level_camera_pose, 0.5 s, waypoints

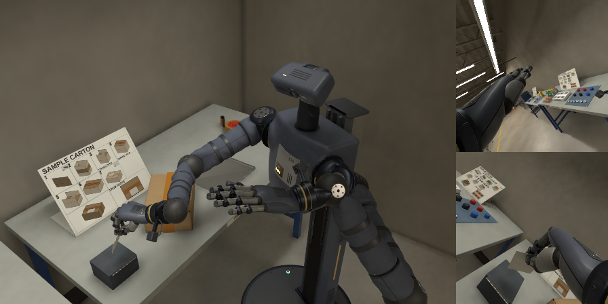R -362 845 875, -53 84 13, -81 -55 20, 0, tips 15 38 124, 21 49 125, 4 52 125, -13 47 122, -27 49 109. L 6 582 628, -72 67 -18, 65 74 17, 29, tips 55 -104 74, 26 -143 97, 4 -153 102, -17 -145 97, -40 -123 85. Base. Camera 1088, -1 54 84, 100 2 0
R410711469447584513419445520000t500500500i500500500m500500500r500500500l500500500 L502646407428567482565574517029t500500500i500500500m500500500r500500500l500500500 B500500500

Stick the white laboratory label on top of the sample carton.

R410711479445583494417445507000t501510497i499493497m500497499 L492653419439579491578562510029i500501500m500501501r499500501
